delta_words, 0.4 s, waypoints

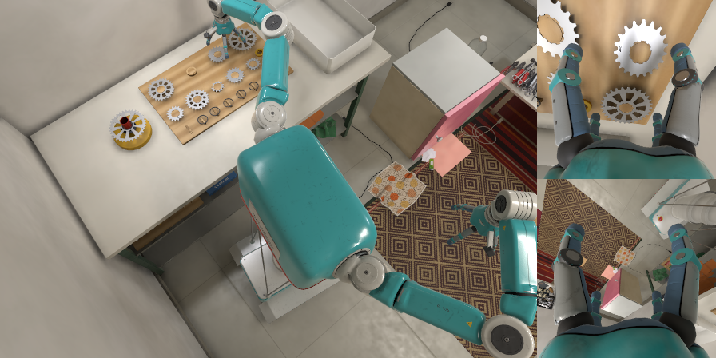R 552 1050 268, 0 100 0, -49 0 87, 126, tips 0 -73 123, 72 0 123, 0 72 123, -72 0 123. L -194 1252 1117, 0 100 -1, -100 0 -6, 126, tips 0 75 122, 74 0 122, 0 -74 122, -74 0 122. Base. Camera 1332, -1 93 37, 100 1 0

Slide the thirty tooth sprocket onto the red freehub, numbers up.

R right 0r500500500 L right 58 down 17 away 62 cw 5t500500500i500500500m500500500r500500500 B500500500
